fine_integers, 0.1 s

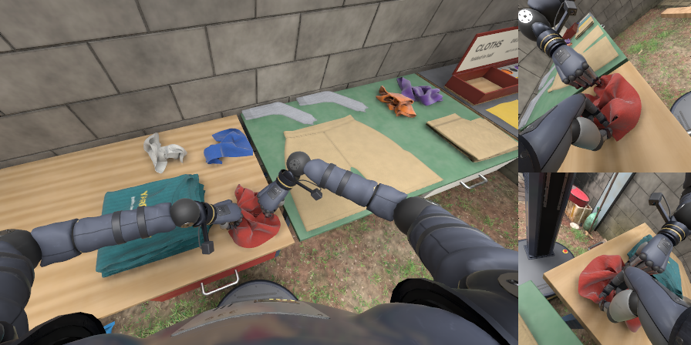R 405 -74 829, -1 1 -100, -53 85 1, 0, tips 12 42 122, 17 54 125, 7 45 63, -10 43 56, -22 42 51. L 370 61 829, 0 0 -100, -39 92 0, 0, tips 15 -39 123, 17 -52 124, 7 -45 63, -10 -43 56, -22 -42 51. Base. Head -5 55. Camera 122 -6 1495, 57 -5 -82, -9 -100 0
40455,-7441,82925,8674,-30161,-162,0,1211,4164,12220,1708,5450,12454,652,4475,6270,-1040,4270,5590,-2185,4165,5129,36996,6084,82934,-6328,30771,-70,0,1532,-3887,12315,1707,-5206,12414,687,-4458,6297,-1011,-4302,5595,-2191,-4170,5080,0,0,0,-875,9604

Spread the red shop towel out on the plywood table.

40433,-7838,83914,7749,-30414,-163,0,1888,6840,10913,2208,2650,10954,648,4452,6339,-1064,4305,5569,-2128,4136,5160,36718,6225,83923,-6859,30632,61,0,1832,-6792,10913,2200,-2527,10903,685,-4462,6291,-1029,-4326,5590,-2152,-4169,5071,-1,0,-2,-852,9599
